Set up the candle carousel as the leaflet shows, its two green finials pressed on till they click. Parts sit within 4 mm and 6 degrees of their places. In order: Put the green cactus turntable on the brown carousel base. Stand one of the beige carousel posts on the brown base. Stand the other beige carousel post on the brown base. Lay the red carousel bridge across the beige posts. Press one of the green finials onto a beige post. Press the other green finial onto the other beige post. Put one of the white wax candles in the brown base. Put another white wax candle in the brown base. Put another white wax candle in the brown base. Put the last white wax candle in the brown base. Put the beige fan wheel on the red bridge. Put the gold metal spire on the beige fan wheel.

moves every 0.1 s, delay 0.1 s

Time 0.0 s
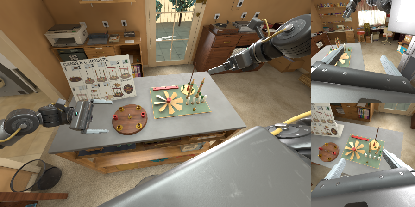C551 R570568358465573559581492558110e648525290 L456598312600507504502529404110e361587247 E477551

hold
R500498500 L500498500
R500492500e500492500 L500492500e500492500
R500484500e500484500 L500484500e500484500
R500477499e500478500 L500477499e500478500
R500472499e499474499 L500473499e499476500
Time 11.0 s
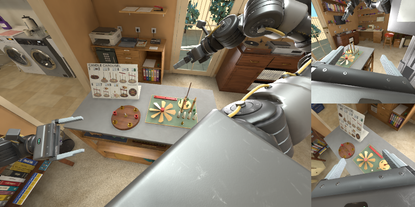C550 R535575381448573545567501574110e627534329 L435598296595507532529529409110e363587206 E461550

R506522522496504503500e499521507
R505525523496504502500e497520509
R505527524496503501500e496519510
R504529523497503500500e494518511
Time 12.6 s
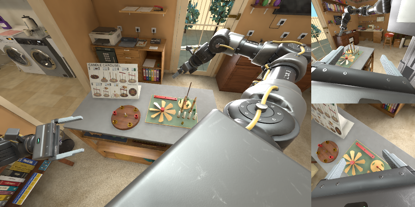C550 R541612410461583541574501568110e617553344 L435598296595507532529529409110e363587206 E461550

hold
Re499497501
hold
hold
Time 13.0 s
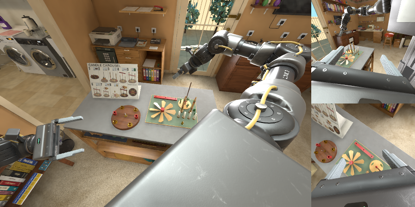C550 R541613410462583541574500568110e617553345 L435598296595507532529529409110e363587206 E461550

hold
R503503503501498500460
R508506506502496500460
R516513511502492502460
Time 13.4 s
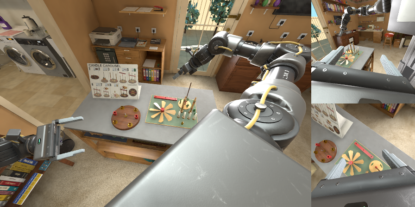C550 R543615411461582541572499570094e617553344 L435598296595507532529529408110e363587206 E461550

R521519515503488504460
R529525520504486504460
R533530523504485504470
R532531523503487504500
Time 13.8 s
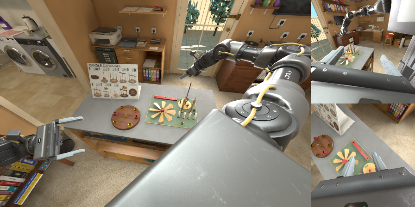C550 R553624419450579536558500581037e619553342 L435598296595507532529529409110e363587206 E461550

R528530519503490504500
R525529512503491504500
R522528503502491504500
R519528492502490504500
